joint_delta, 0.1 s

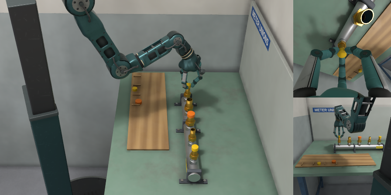R joints 1 18 96 -14 -76 -160, 537 -31 975, 0 0 -100, -93 37 0, 18, tips 0 -18 151, 14 8 152, -16 9 151. Torso joints 811. Base. Camera -158 -1288 1960, 29 75 -60, 93 -36 0

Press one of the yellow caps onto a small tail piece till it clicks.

R500500499500501500485t500520489i473483480m525484483 B500500500
